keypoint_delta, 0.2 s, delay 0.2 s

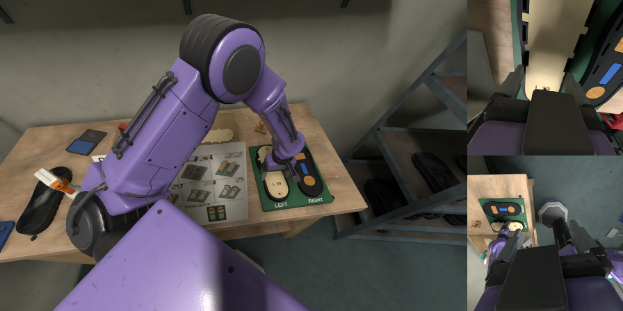R 422 201 89, 0 100 0, 30 0 -95, 94. L 160 602 325, 1 100 0, 99 -1 13, 83. Base. Head 34 55. Camera 650, 0 82 57, 100 0 0

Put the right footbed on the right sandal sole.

R500500500 L499480506500501497499501501 B500500500 E500500
